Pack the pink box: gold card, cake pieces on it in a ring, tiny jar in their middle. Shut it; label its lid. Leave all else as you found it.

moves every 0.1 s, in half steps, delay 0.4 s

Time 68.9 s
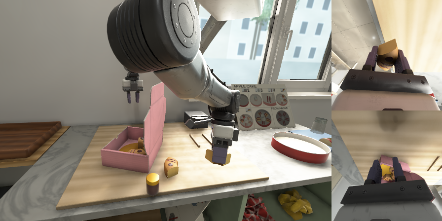C517 R458549444500600500593500537029e533495477 L538571354497599484520516597043e490484306

L385492450512474497500
L382490457512472497500
L378490473512470500500
L381492488510468501500
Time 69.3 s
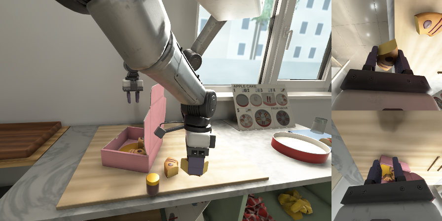C517 R458549444500600500593500537029e533495477 L516569340501599490504510599043e478467295

L389494512504466500500
L397494535502466499500
L410496563500468500500
L424498582500470500500
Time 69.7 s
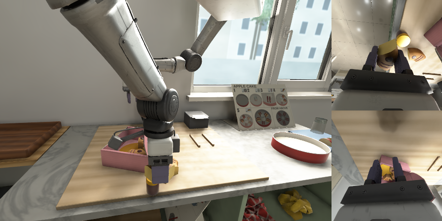C517 R458549444500600500593500537029e533495477 L491567333503600499484501599043e469453291

L441498604500472500500
L454498617500474500500
L466500624500476500500
L475500628500478500500e482558568
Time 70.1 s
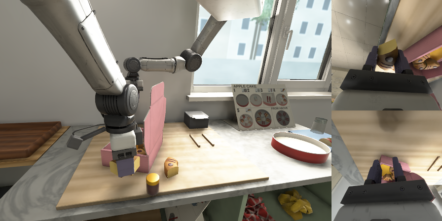C517 R458549444500600500593500537029e533495477 L471566342503600501461500592043e464454296

L485500628501482502500e484560575
L489500628501484502500
L495502622500484500500
L496498616500486500500
